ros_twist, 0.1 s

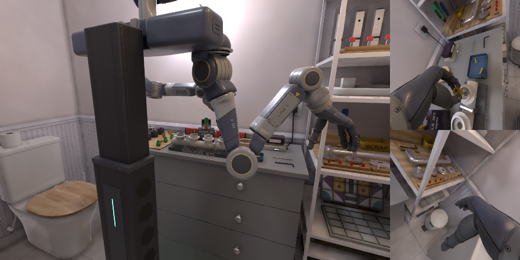R 209 -567 187, 0 1 -100, 50 -87 -1, 96, tips 15 -12 123, 21 106 124, 4 106 125, -13 107 122, -28 104 102. L 445 -123 143, 0 0 -100, -72 70 1, 14, tips 15 -31 124, 24 -59 125, 7 -61 125, -10 -42 56, -22 -42 51. Base. Camera -524 -485 388, 85 47 -24, 48 -88 -1

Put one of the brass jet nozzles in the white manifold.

right_twist: {linear: {x: 0.000, y: 0.000, z: 0.000}, angular: {x: 0.00, y: 0.00, z: 0.00}}
right_gripper: {position: 0.096}
right_thumb: {thumb_x: 0.000, thumb_y: 0.000, thumb_z: 0.000}
right_index: {index_x: 0.000, index_y: 0.000, index_z: 0.000}
right_middle: {middle_x: 0.000, middle_y: 0.000, middle_z: 0.000}
right_ring: {ring_x: 0.000, ring_y: 0.000, ring_z: 0.000}
right_little: {little_x: 0.000, little_y: 0.000, little_z: 0.000}
left_twist: {linear: {x: -0.004, y: -0.004, z: -0.007}, angular: {x: 0.00, y: 0.00, z: 0.00}}
left_gripper: {position: 0.000}
left_thumb: {thumb_x: 0.000, thumb_y: 0.000, thumb_z: 0.000}
left_index: {index_x: 0.000, index_y: 0.000, index_z: 0.000}
left_middle: {middle_x: 0.000, middle_y: 0.000, middle_z: 0.000}
left_ring: {ring_x: 0.000, ring_y: 0.000, ring_z: 0.000}
left_little: {little_x: 0.000, little_y: 0.000, little_z: 0.000}
cmd_vel: {linear: {x: 0.000, y: 0.000}, angular: {z: 0.00}}
